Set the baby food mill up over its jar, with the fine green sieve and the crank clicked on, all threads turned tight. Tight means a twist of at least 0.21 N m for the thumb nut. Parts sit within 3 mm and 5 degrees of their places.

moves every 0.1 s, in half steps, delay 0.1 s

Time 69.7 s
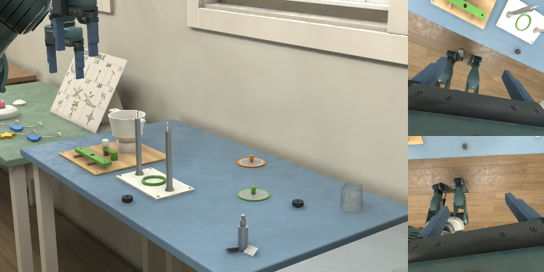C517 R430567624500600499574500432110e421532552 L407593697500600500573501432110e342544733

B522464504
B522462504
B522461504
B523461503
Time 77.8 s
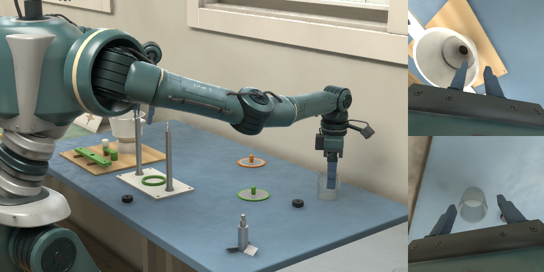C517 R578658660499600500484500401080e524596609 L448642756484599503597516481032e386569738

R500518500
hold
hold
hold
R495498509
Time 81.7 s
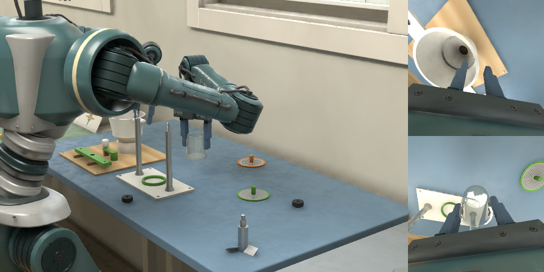C517 R487642689500600500591500458055e518599621 L448642756484599503597516481032e386569738

R396542497500468502500
R422544493500480500500
R448538491500490500500
R473526494
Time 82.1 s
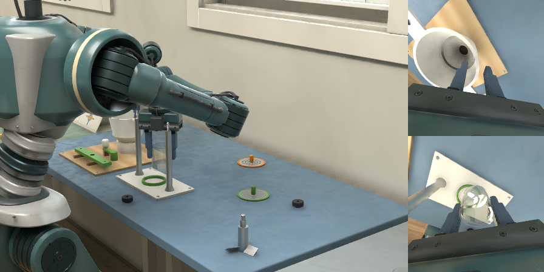C517 R466651688500600500598500482055e511604629 L448642756484599503597516481032e386569738

R489510495
hold
R500500500
hold
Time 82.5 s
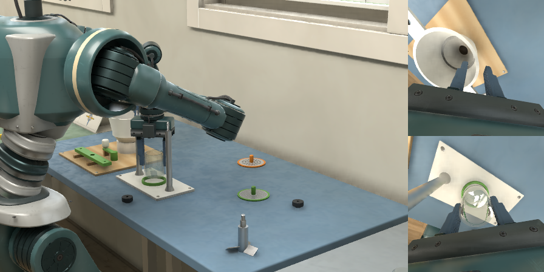C517 R462654687500600500599500483055e509606629 L448642756484599503597516481032e386569738

R500502500
R495506497502500502500
R493512497
R496514499
R500516500
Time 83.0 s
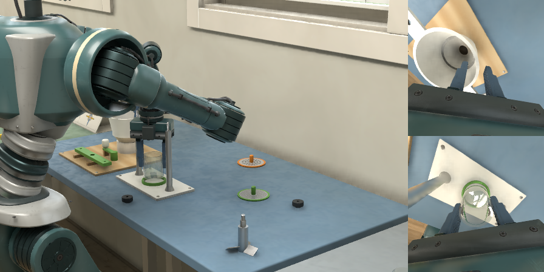C517 R461655687499600501599501483055e509607628 L448642756484599503597516481032e386569738

R500516500
R502512500
R500506500
hold
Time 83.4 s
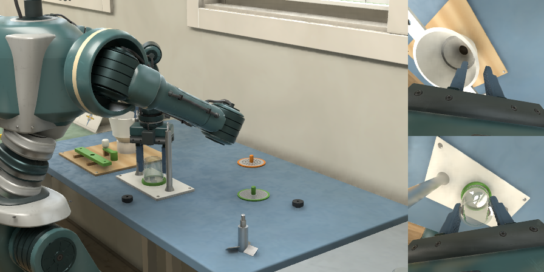C517 R461659687499600501599501483055e509608628 L448642756484599503597516481032e386569738

hold
R500502500500500500520 L500500500500500500468
hold
hold
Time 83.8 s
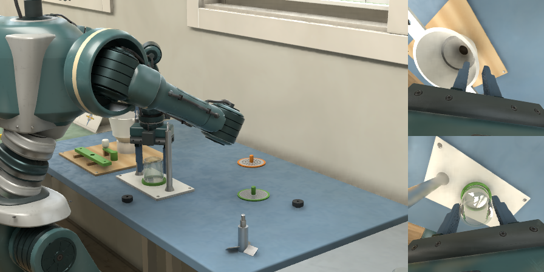C517 R461659687499600501599501483066e509608628 L448642756484599503597516481021e386569738

hold
hold
hold
R500490500 L502492500
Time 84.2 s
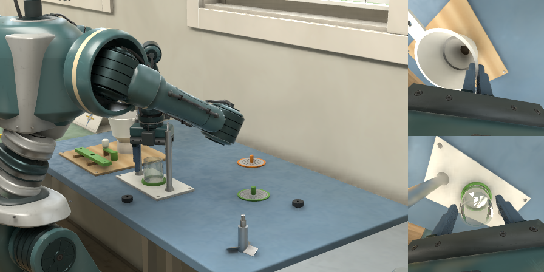C517 R461659687499600501599501483075e509608628 L448642756484599504597517481004e386569738

R500470500 L502472500
R505450503e505486507 L504446487
R513436506e511472508 L511426464e497456496
R540440510500508500500e527450502 L518416441
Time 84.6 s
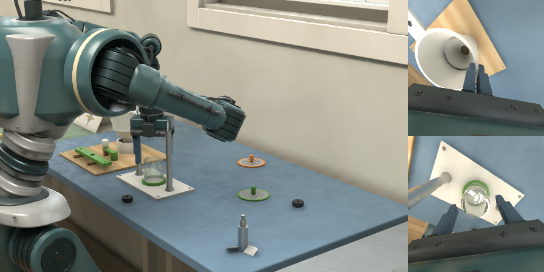C517 R462651687499600501599501483075e509606629 L449634754485599503597516481004e385566738

R579454513500520500500e538448482 L520410428
R604472505500530500500 L521410422
R612486494500538500500 L521412420
R613498484500544500500 L522414418
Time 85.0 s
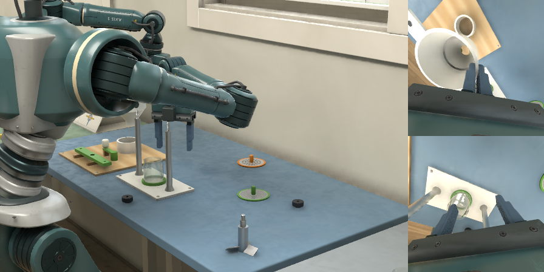C517 R479643689499600501594501467075e516597626 L453615739484599504597516481004e387556736

R612506476500546500500 L522416416
R611516468500548500500 L524422412
R608522462500548500500 L525428407
R603530455498544500500 L528440399e544462465
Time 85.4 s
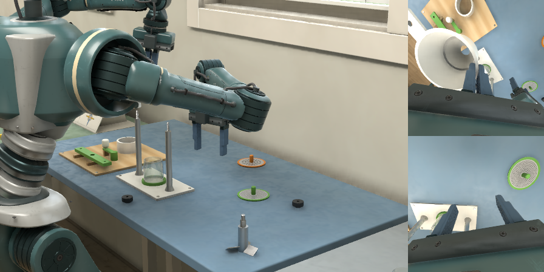C517 R503645683499600501577501436075e523596613 L459598720484599504597516481004e392547732

R598538449498542498500 L529456393e549464461
R585542447500536498500 L529488393e553480462
R569546446500526500500 L530526397498500500500e554500466
R550542452500516500500 L526562411
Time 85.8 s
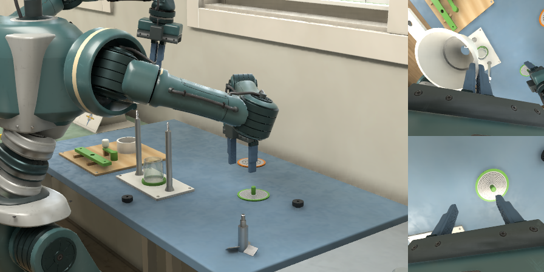C517 R523653673499600500556500417075e526596599 L465591697484599504597516481004e403540724

R531532465500508498500 L518588431
R515520480500504498500 L513600452
R503508492 L509600466
R500502498 L507582479
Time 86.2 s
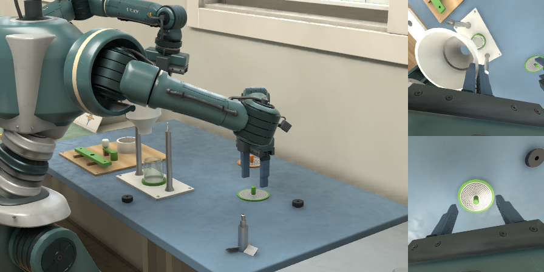C517 R529659666500600500551500414075e526597592 L469611684484599503597516481004e413547720

L504560487
L501534494
L500514498
hold
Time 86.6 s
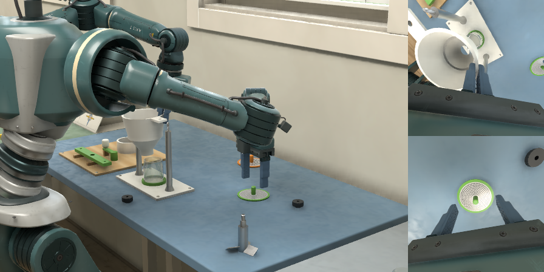C517 R529659666500600500551500414075e526598591 L470622681484599503597516481004e416554719

hold
hold
R498508500500500500461 L509498507501502504500
R496518501 L516498514
R496534499 L521500517501502506500
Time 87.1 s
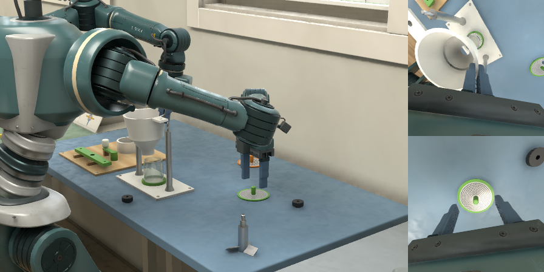C517 R529660666500600500551500414068e526598592 L471622682483598504596517480004e417554719

R498540500 L519500518501502506500
R500528500 L514500510
L507500505
L503508504
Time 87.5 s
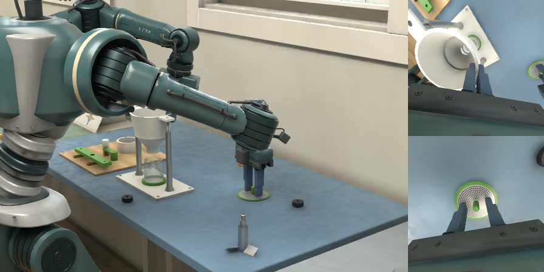C517 R528667666500600500551500414036e525600592 L474622685480598504596520479004e420555717

L500518502
L500524500
L500524500e506508497
R500500500 L500524500e506508497
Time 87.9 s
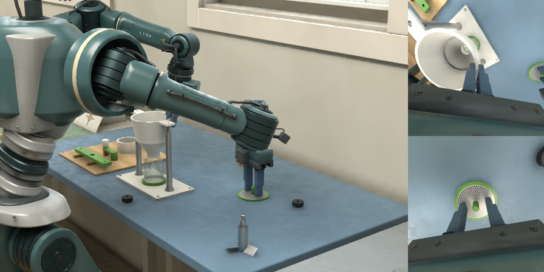C517 R528667666500600500551500414036e525600592 L475626685480598504596520479004e420557717

L500520500e506508497
L500512500
hold
hold
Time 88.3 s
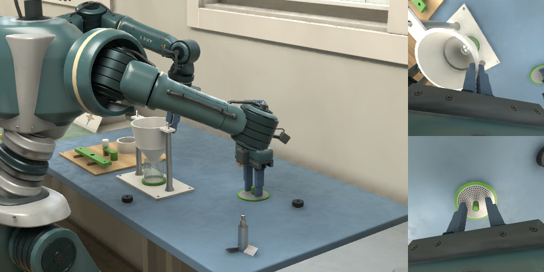C517 R528667666500600500551500414036e525600592 L475629685480598504596520479004e421558717

R500500500500500500464 L500502500500500500535
hold
hold
hold
hold
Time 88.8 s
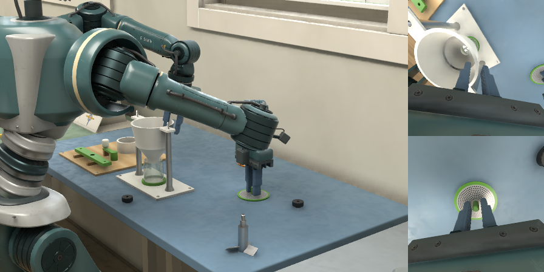C517 R528667666500600500551500414015e525600592 L475630685480598504596520479026e421559717

hold
R498488500 L500488500
R496466503 L500468500
R490438503 L495450511500498500500
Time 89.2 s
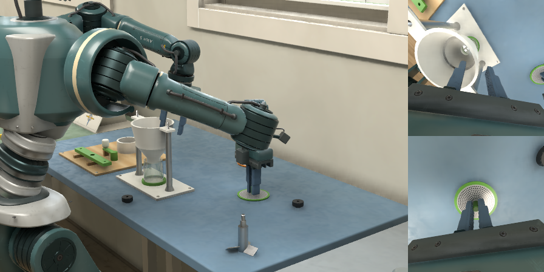C517 R528666666500600500551500414010e525600592 L475629685480598504596520479039e421558717

R477412507 L488440532500496500500
R463394511 L474444556499488496500
R452388515 L453458580499476494500
R440390519 L434474588499464492500
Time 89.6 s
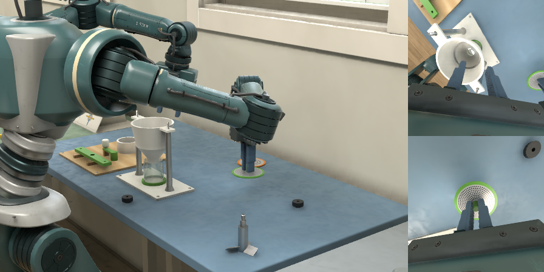C517 R524649667500600500551500414010e527594592 L472617692481598503597519483039e415552721

R430396522 L422490586499458490500e390486560
R419404526e507444549 L415506581501456490500e384492553
R409414529e506420554 L410518576503456492500e381504543
R402426532e499416561 L409532568503456492500e380516536
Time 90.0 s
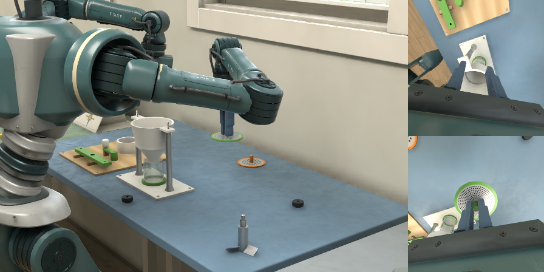C517 R509626672500600500551500414010e528586601 L456615710488599498599512512039e391549733

R396438533e488436570 L410546560503458492500e386520525
R388456536e475444580 L413560553503460492500
R382474539e468458585 L417572544503466493500
R384500539502500500500e462480584 L422584535503472495500
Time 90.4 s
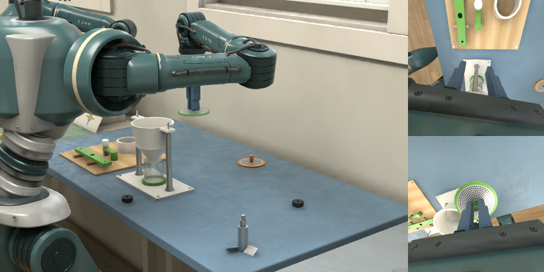C517 R487613679500600499551499414010e526570616 L436624723496600498590505542039e366554739

R390530536e457506581 L431594526503478495500
R413558529e463526564 L439598515504484497500
R450576517 L451592507502488498500
R481576507 L464578503
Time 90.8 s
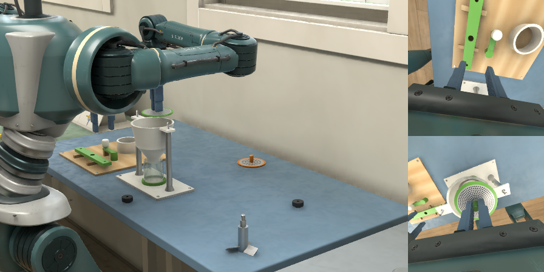C517 R464618686500600500551500414010e517570633 L421644729500600500582500558039e352562739

R496560503 L478556499
R500538500 L488534498
R500516500
R500504500
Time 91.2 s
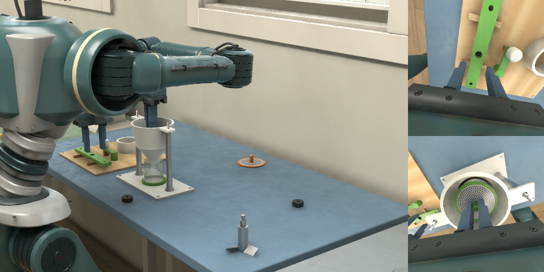C517 R461631687500600500551500414010e515577635 L415657729500600500580500560039e348569739

hold
hold
R504508499 L502508500
R504518501500500502500 L504520499
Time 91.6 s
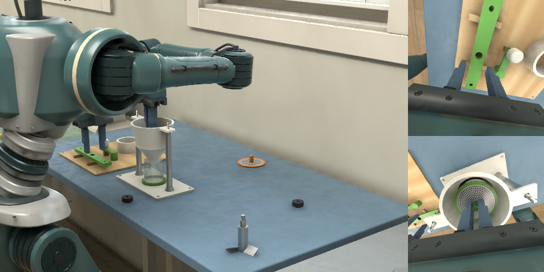C517 R461631687500600500551500414010e515577635 L415657729500600500580500560039e348569739

R504522501 L502532500
R502522500 L500534502
R500520500 L500524500
R500518500 L500508500
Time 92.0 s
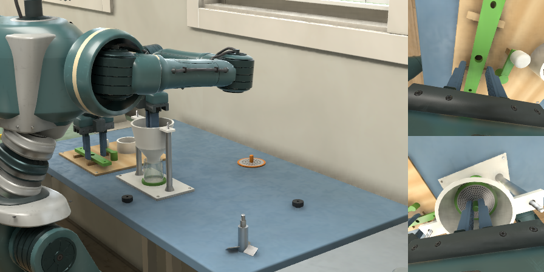C517 R462636687499600500551501414010e516579634 L415663729500600500580500560039e351571739

R500512500
hold
hold
R500502500500500500532
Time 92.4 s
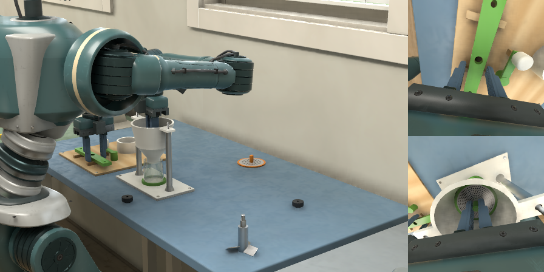C517 R461638687499600500551501414010e516581634 L415663729500600500580500560039e351572739

hold
hold
hold
hold
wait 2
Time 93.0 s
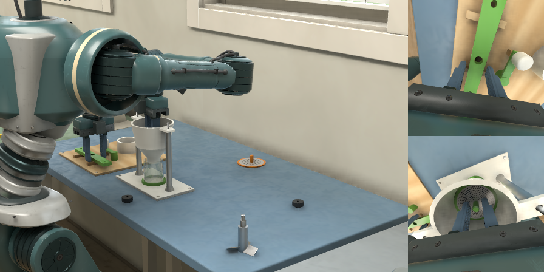C517 R461638687499600500551501414028e516581634 L415663729500600500580500560039e351572739

hold
R500488502
R500466502
R498444500
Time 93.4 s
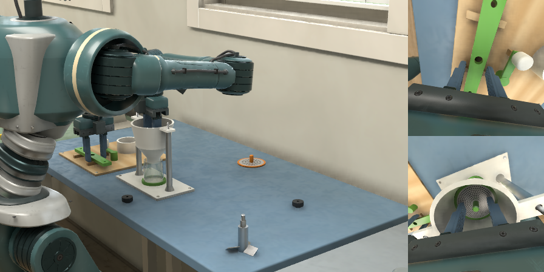C517 R462637687499600500551501414042e516580634 L415663729500600500580500560039e351572739

R498426498
R517420493
R548428485
R578446468
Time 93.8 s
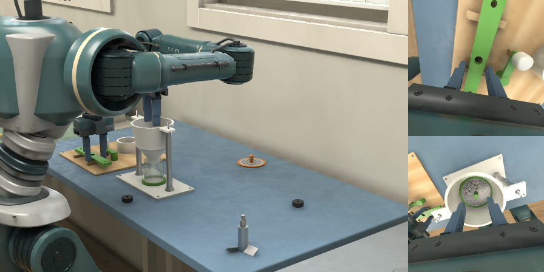C517 R463623686499600500551501414042e517573634 L415663729500600500580500560039e351572739

R594466450
R597486431
R592502420
R584516413
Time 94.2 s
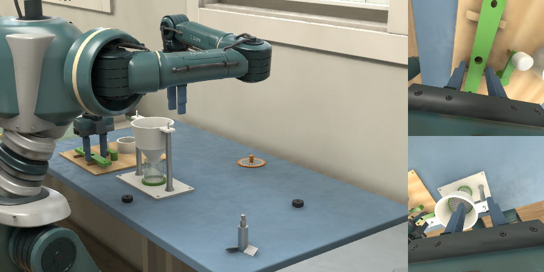C517 R482615677499600501551501414042e526570616 L415663729500600500580500560039e351572739

R580524410
R573530407
R567536403
R562540400
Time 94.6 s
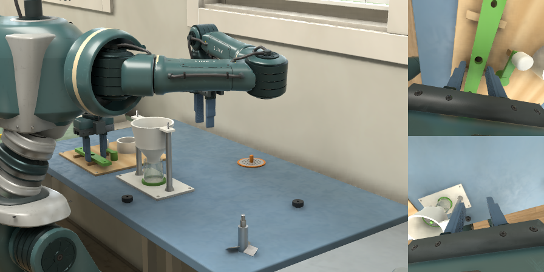C517 R499619657499600501551501414042e531573589 L415663729500600500580500560039e351572739

R558542399
R552542396
R547544394
R543546393
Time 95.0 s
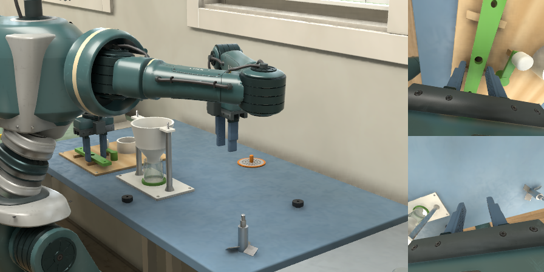C517 R512628636499600501551501414042e525574561 L415663729500600500580500560039e351572739

R537546390
R528544389
R522542386e423476412
R512536389
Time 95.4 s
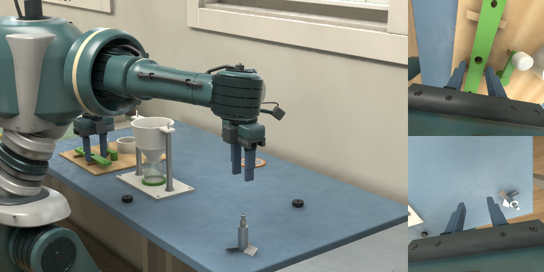C517 R520638612499600501551501414042e512570538 L415663729500600500580500560039e351572739

R499528397
R490520415
R487510439
R489504463
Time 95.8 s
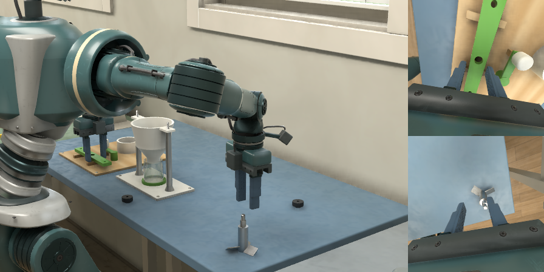C517 R520644590500600501551501414042e495564524 L415663729500600500580500560039e351572739

hold
hold
hold
R500500500
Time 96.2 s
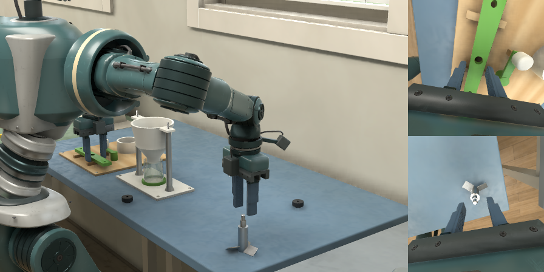C517 R519645586500600500551501414042e490562522 L415663729500600500580500560039e351572739

R500502500
R496508501
R494516503
R496528503e511510505
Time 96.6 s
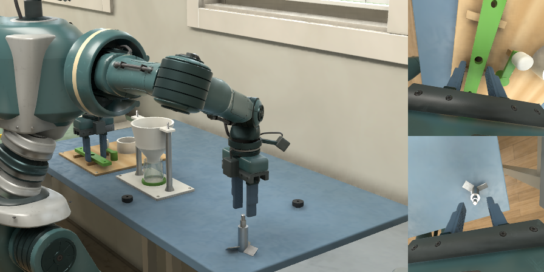C517 R518646586500600500551501414042e491562522 L415663729500600500580500560039e351572739

R500540500
R500546500
R500546500
R500544500
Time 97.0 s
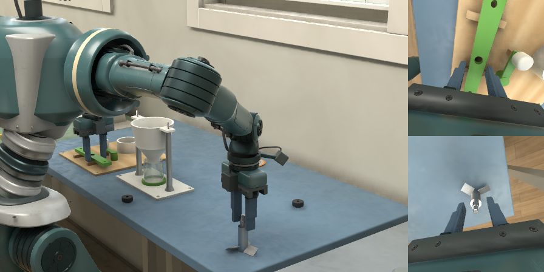C517 R518654586499600500551501414042e494564524 L415663729500600500580500560039e351572739

R500542500
R500526500
hold
R500500500500498498500
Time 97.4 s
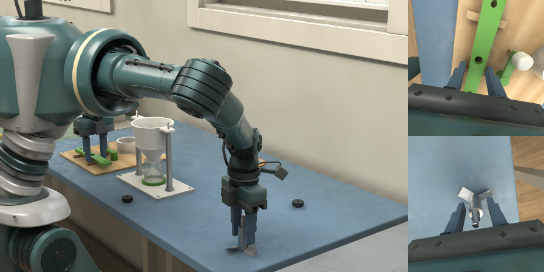C517 R518661586499600500551501414042e498565526 L415663729500600500580500560039e351572739

hold
R500500500500500500500
R500500500500500500460
R500498502500500500460
R500498502500500500460
